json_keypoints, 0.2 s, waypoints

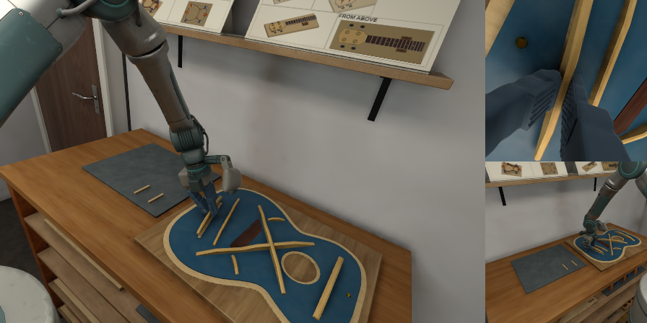R 583 -65 48, 14 -33 -93, 20 -91 35, 7. Base. Camera 88 -383 548, 79 39 -47, 51 -85 14
{"arm": {"points": [566.2, -25.0, 159.6, 579.8, -52.5, 42.8, 585.4, -77.2, 52.4]}, "base": [0.0, 0.0, 0.000]}

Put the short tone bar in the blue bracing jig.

{"arm": {"points": [567.2, -27.4, 155.9, 580.8, -54.6, 39.0, 586.4, -79.9, 48.9]}, "base": [0.0, -0.2, 0.000]}
